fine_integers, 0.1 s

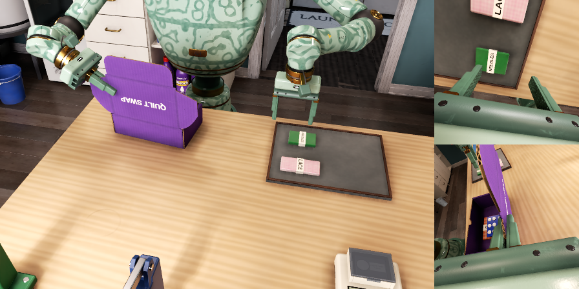R 483 -147 1033, 9 86 -51, 99 -14 -6, 2. L 412 324 965, 0 0 -100, -4 -100 0, 85. Base. Camera 1326 295 1588, -76 -15 -63, -20 98 1
48285,-14715,103303,-17308,-14443,-9294,239,41188,32406,96463,-31388,701,3,8523,0,0,0

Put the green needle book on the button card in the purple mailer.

48295,-14709,103254,-17323,-14445,-9245,10,40850,36137,96018,-31325,426,-73,8523,20,1,-1
